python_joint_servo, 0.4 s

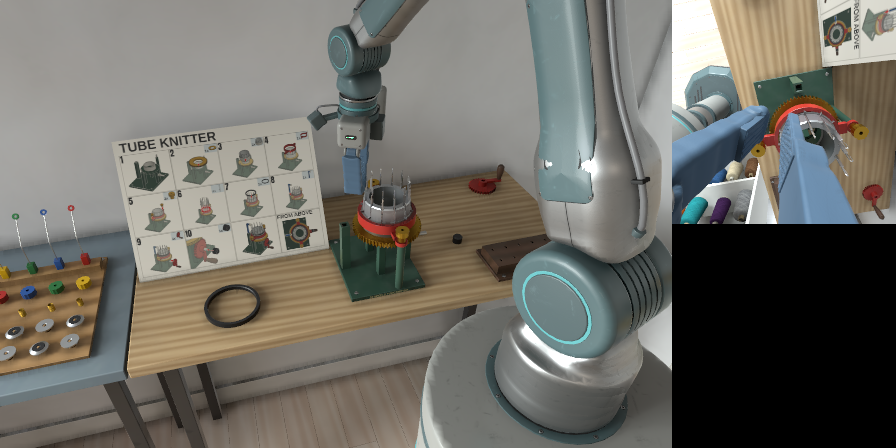R joints -34 16 118 0 44 136, 410 258 242, 3 1 -100, 98 -19 2, 17. Torso joints 187. Base. Camera -370 258 727, 80 4 -60, 4 -100 -3
arm.servo_j([-0.602, 0.284, 2.051, -0.008, 0.776, 2.369])
arm.gripper.move(0.017)
torso.move(0.187)
base.move(0.000, 0.000, 0.000)

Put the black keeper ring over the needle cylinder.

arm.servo_j([-0.817, 0.475, 1.974, -0.051, 0.628, 2.526])
arm.gripper.move(0.057)
